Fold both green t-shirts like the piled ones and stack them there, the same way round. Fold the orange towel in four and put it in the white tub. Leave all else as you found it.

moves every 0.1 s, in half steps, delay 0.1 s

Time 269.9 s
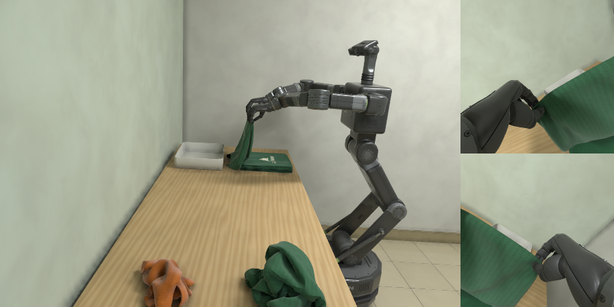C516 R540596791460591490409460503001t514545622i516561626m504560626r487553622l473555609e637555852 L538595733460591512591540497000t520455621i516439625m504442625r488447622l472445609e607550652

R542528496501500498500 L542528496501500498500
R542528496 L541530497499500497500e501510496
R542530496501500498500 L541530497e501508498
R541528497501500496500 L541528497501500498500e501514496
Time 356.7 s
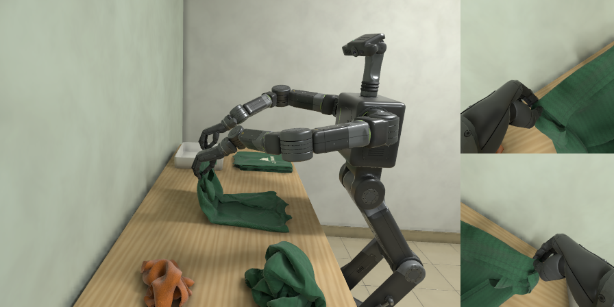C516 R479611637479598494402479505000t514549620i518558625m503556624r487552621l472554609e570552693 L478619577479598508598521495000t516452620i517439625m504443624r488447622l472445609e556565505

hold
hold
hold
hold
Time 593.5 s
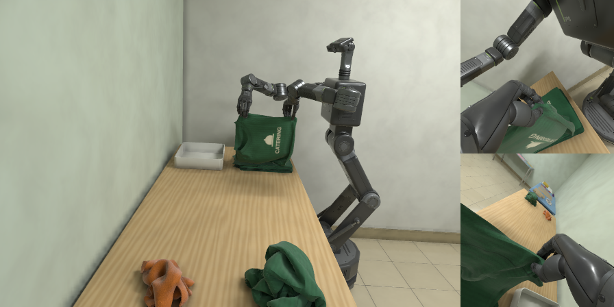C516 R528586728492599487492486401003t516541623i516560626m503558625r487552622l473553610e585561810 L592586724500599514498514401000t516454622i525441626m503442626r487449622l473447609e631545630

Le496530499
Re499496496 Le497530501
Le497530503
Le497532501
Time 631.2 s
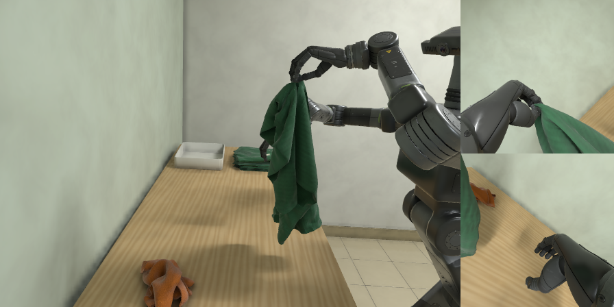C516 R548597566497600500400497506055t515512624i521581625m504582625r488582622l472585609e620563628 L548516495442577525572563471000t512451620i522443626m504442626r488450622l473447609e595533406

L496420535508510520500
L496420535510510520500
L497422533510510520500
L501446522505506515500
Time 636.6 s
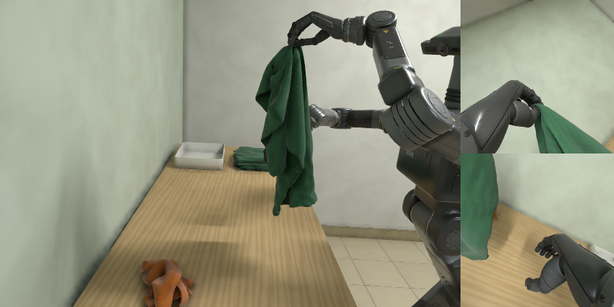C516 R552600563488596477402491515060t515509624i521585625m504585625r488585622l472587609e629567633 L546492507430562536555579471000t512451620i522443626m504442626r488450622l473447609e591526416

R522516486467510510500t500497500i500503500m500503500r500503500l501501500
R521516488467510510500l500502500
R523516489466510512500t500497500i500503500m500503500r500503500l500503499
R524514487466510512500
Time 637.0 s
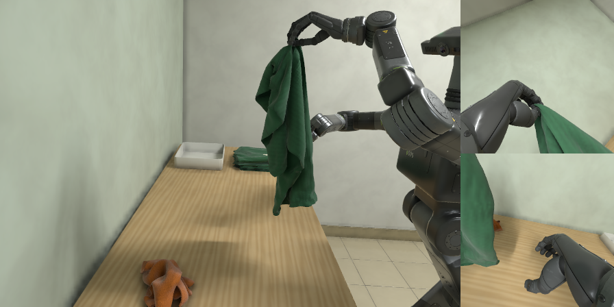C516 R555604560479587455404489525066t515506624i521588625m504588625r488588622l473590609e639570637 L546492507430562536555579471000t512451620i522443626m504442626r488450622l473447609e591527416

R524516485466510512500t500496500i500503500m500504500r500503500l500503499
R522516486467510510500t500498500m500502500l500503499
R522516486467510510500t501496500i500503500m500503500r500504500l499505498
R520518484467510510500r500502500l500502499
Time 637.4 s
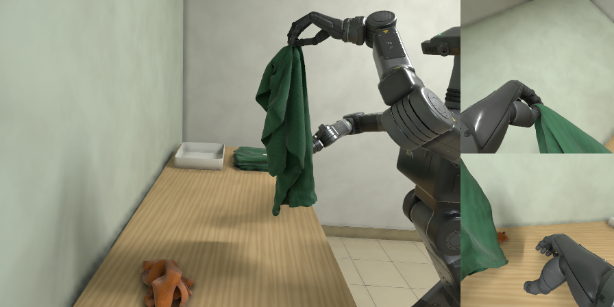C516 R559607557469572438407489535073t515503624i521591625m504591625r488591622l473592608e648573639 L546492507430562536555579471000t512451620i522443626m504442626r488450622l473447609e591527416

R522518485466510512500t500496500i500504500m500504500r500503500l500503499
R522516485466510512500t500498500i500502500m500502500e530528498
R522518485467510510500t500497500i500503500m500503500r500504499l499505498 Le504496495
R521518482467508510500i500502500m500502500
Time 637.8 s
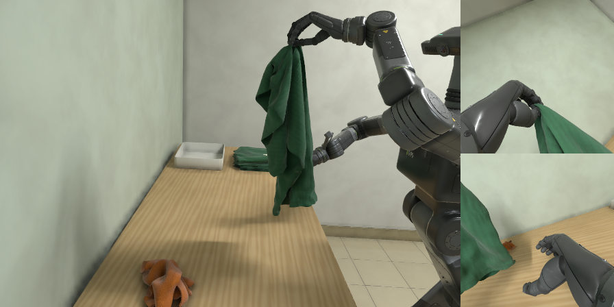C516 R564610554459552425410492543080t515499624i521594625m504594625r488594622l473595607e654578639 L546492507430562536555579471000t512451620i522443626m504442626r488450622l473447609e591527416

R521518482464510511500t500497500i500503500m500504500r500503500l500503499e545568475
R521518482466510512500m500502500r500502500e557584465
R521518482466510512500t500497500i500503500m500503500r500503500l500503499e570594450
R520518486469510510500e574594439
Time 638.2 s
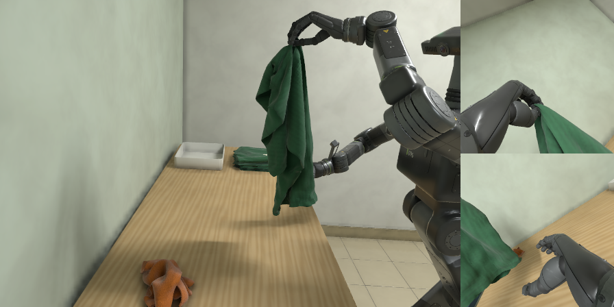C516 R567613550451529418414497551086t515496624i521597625m504597625r487598622l472598606e663591634 L546492507430562536555579471000t512451620i522443626m504442626r488450622l473447609e592526416

R513512492481506506500e554560455
R505504498493502502500e522524480
hold
hold
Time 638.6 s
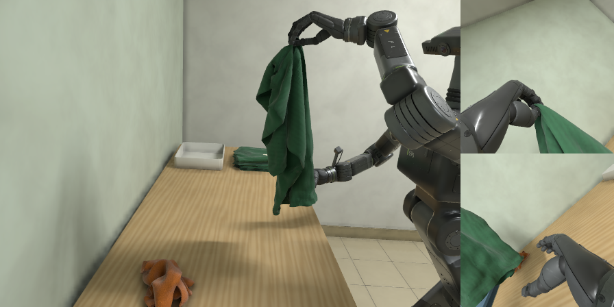C516 R569615549447517417416500554089t515494624i521599625m504599625r487600621l472598606e674604626 L546492506430562536555579471000t512451620i522443626m504442626r488450622l473447609e592526416

hold
hold
hold
hold
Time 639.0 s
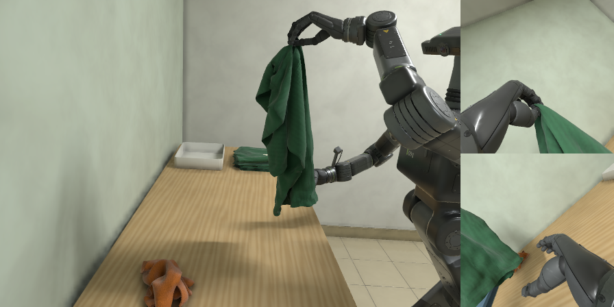C516 R569615549447517417416500554089t515494624i521599625m504599625r487600621l472598606e674604626 L546492507430562536555579471000t512451620i522443626m504442626r488450622l473447609e592526416

hold
hold
R501498498
hold
hold
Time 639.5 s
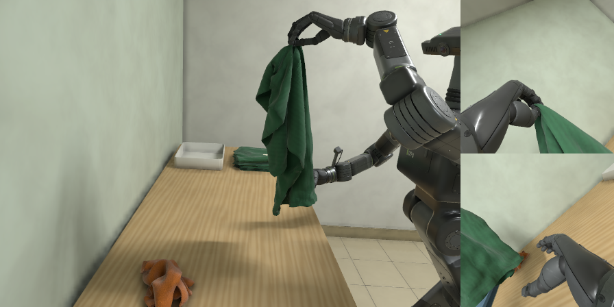C516 R569615549447517417416500554089t515494624i521599625m504599625r487600621l472598606e674604626 L546492507430562536555579471000t512451620i522443626m504442626r488450622l473447609e592526416

hold
R498494506 L503506499500510500500
R495490515 L503514499498520499500
R493486519497500501500e509492505 L503518499499524497500
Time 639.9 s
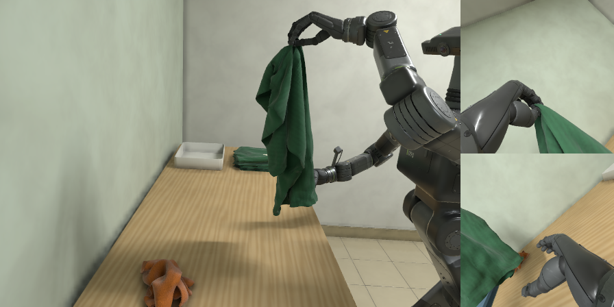C516 R569615549447517417416500554089t515494624i521599625m504599625r487600621l472598606e674604626 L546493507431562538554579470000t512451620i522443626m504442626r488450622l473447609e592527415

R493486519e513498500 L502516501499524497500
R495486520e510496501 L502516501496524499500
R495488520e507494505 L504516501496524499500
R495486520499498502500e507492505 L504516501496524499500
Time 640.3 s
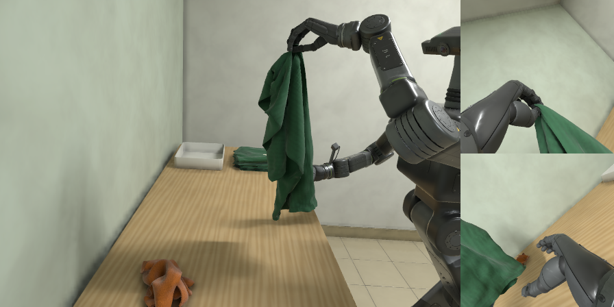C516 R568612554447516417416500554089t515494624i521599625m504599625r487600621l472598606e675602627 L547497508439564548549577459000t512451620i522443626m504442626r488450622l473447609e592532411

R493486519e505492504 L504518501497524497500
R493486519497500501500 L502518501499524497500
R493488519 L502518501498524499500
R493488519 L502516501496524499500
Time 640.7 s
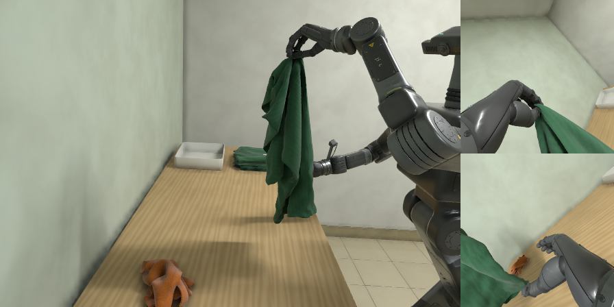C516 R566610557447515416415500553089t515494624i521599625m504599625r487600621l472598606e677601628 L548501509448566555543575450000t512451620i522443626m504442626r488450622l473447609e592537408

R493486521499498502500e504494506 L504516501496526499500
R495486521e506496502 L501518503497526497500
R495486520497500501500 L501518503497524497500
R495486520 L503516503498524499500
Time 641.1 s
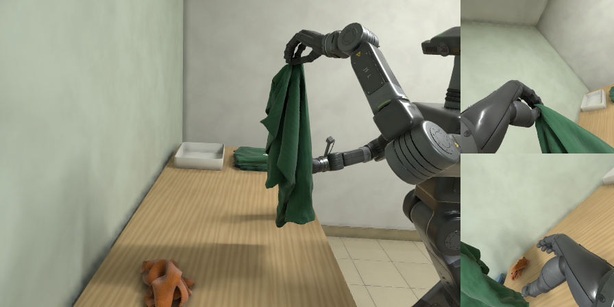C516 R565607562448514416415500553089t515494624i521599625m504599625r487600621l472598606e677599629 L548505509461568562533574441000t511451620i522443625m504442626r488450622l473447609e592542408

R493488519 L503516503498524499500
R493486519 L503516503496524499500
R493486519497498501500 L503518503497524497500
R495486520e504496501 L502516501497524497500
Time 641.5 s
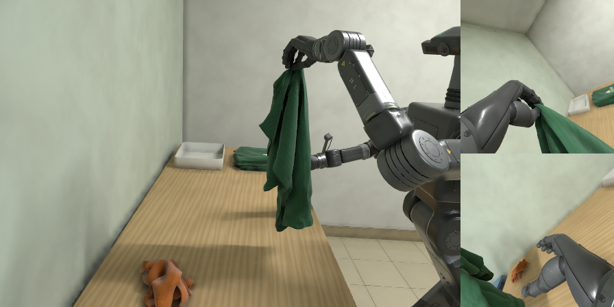C516 R564605566448513416415500553089t515494624i521599625m504599625r487600621l472598606e678596631 L549509511471569567524572435000t511451620i522444625m504442626r488450622l473447609e589547411

R495488520e504498501 L502518501496524499500
R495486520499500502500e501492504 L504516501496524499500
R493486519e500490506 L503518503496524499500
R493486519497500501500 L503516503496524499500
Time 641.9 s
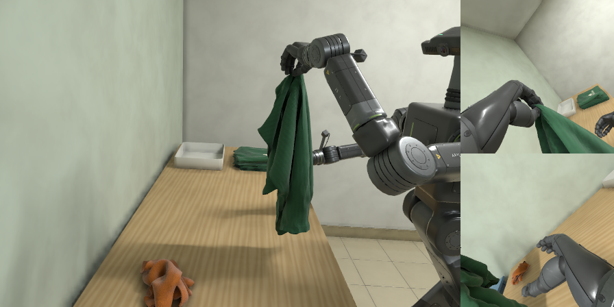C516 R562602571448511415415500552089t515494624i521599625m504599625r487600621l472598606e678595632 L550513512486571569512570430000t511451620i522444625m504441626r488450622l473447609e587551416

R495486520 L501518503497524497500
R496486518 L501516503497524497500
R496486518499498502500 L503516503496524499500
R493486519 L503516503498522499500t509474485
